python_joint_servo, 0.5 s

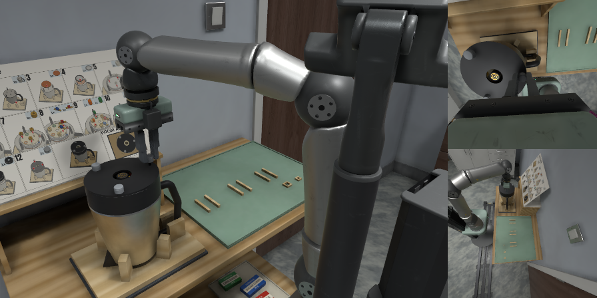R joints -10 0 19 88 0 92 28, 391 191 265, 0 0 -100, 1 -100 0, 17. Torso joints 309. Base. Camera -242 484 620, 70 -56 -45, -62 -78 0
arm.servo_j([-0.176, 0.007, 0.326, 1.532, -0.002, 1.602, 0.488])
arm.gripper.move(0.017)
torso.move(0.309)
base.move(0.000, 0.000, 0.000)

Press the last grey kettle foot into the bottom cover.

arm.servo_j([-0.176, 0.004, 0.326, 1.553, -0.001, 1.584, 0.488])
arm.gripper.move(0.000)
